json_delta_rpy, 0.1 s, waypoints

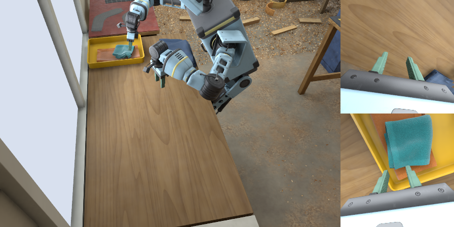R 568 -177 111, 18 -3 -98, -19 -98 -1, 44. L 443 330 215, 0 -1 -100, 33 -94 1, 50. Base. Camera 589 1409 1198, -12 -65 -75, -98 18 0

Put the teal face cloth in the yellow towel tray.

{"right": {"position": {"x": 3.0, "y": -10.8, "z": 0.0}, "rotation": {"roll": 0.0, "pitch": 0.1, "yaw": 0.0}}, "left": {"position": {"x": 0.3, "y": -0.1, "z": 0.3}, "rotation": {"roll": 0.2, "pitch": 0.1, "yaw": -0.2}}, "base": {"forward": 0.0, "left": 0.1, "turn_left": 0.0}}
